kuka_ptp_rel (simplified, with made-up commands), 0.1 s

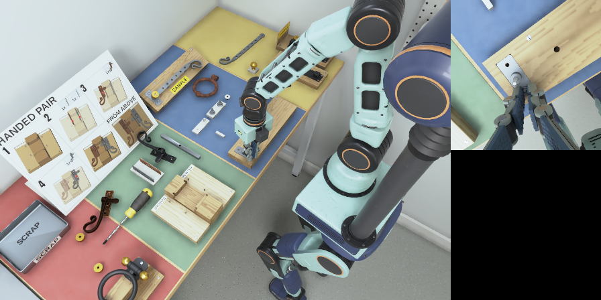R joints -6 9 14 140 -4 31 36, 308 98 43, -1 0 -100, -23 -97 0, 7. Torso joints 362. Base. Camera -68 633 1045, 37 -41 -83, -74 -67 -1

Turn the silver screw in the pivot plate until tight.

PTP_REL {A1 -1.45, A2 0.04, A3 -1.31, A4 -0.11, A5 0.40, A6 0.05, A7 8.87}
GRIP(0.0)
